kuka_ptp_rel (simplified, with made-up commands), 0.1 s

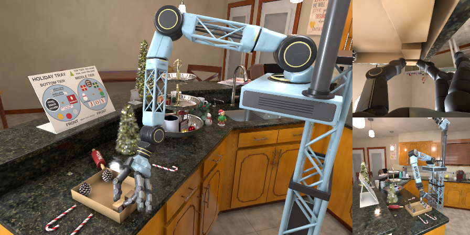R joints -20 74 19 106 -53 -28 -103, 491 530 61, -2 70 -72, -100 -1 2, 25, tips 0 -25 175, 30 110 167, 0 23 177, -30 111 167. Torso joints 878. Base. Camera -93 1044 681, 52 -78 -35, -83 -56 1

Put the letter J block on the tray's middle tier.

PTP_REL {A1 0.29, A2 0.09, A3 0.16, A4 -0.38, A5 -0.68, A6 0.35, A7 0.47}
GRIP(10.2)
SET_index({index_x 0.0, index_y -2.6, index_z 1.1})
SET_ring({ring_x 0.0, ring_y -2.4, ring_z 1.8})
